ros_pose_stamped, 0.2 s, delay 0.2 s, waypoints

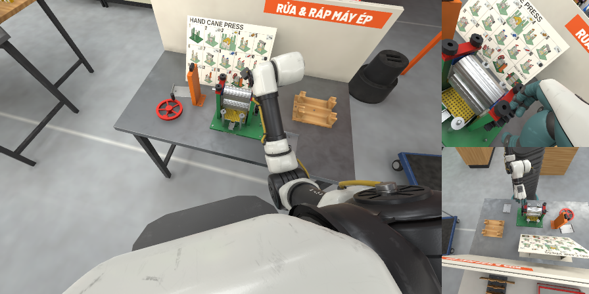R 511 -294 217, 0 0 -100, 97 -23 0, 34, tips 15 23 124, 24 75 126, 7 69 124, -10 40 66, -22 39 60. Base. Camera 57 -20 733, 47 -12 -88, -25 -97 0
pose: {position: {x: 0.5106, y: -0.2942, z: 0.2165}, orientation: {x: 0.784, y: 0.621, z: -0.002, w: 0.001}}
gripper: {position: 0.0341}
thumb: {thumb_x: 0.0151, thumb_y: 0.0230, thumb_z: 0.1242}
index: {index_x: 0.0242, index_y: 0.0749, index_z: 0.1255}
middle: {middle_x: 0.0066, middle_y: 0.0693, middle_z: 0.1245}
ring: {ring_x: -0.0098, ring_y: 0.0401, ring_z: 0.0658}
little: {little_x: -0.0217, little_y: 0.0387, little_z: 0.0599}
base: {forward: 0.0000, left: 0.0000, turn_left: 0.000}

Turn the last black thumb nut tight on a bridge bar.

pose: {position: {x: 0.4836, y: -0.2797, z: 0.2169}, orientation: {x: 0.782, y: 0.623, z: -0.001, w: -0.003}}
gripper: {position: 0.0312}
thumb: {thumb_x: 0.0152, thumb_y: 0.0231, thumb_z: 0.1242}
index: {index_x: 0.0229, index_y: 0.0676, index_z: 0.1245}
middle: {middle_x: 0.0067, middle_y: 0.0705, middle_z: 0.1255}
ring: {ring_x: -0.0098, ring_y: 0.0400, ring_z: 0.0658}
little: {little_x: -0.0208, little_y: 0.0386, little_z: 0.0597}
base: {forward: 0.0001, left: 0.0002, turn_left: 0.000}
